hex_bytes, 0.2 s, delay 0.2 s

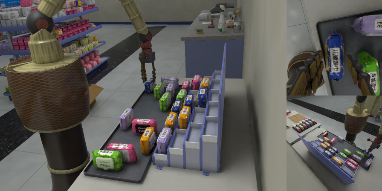R -17 587 1598, 0 100 0, 90 0 -43, 52. Base. Camera 678, -4 40 92, 100 10 0

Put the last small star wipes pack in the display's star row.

80A7F880B8008008009A6800800800
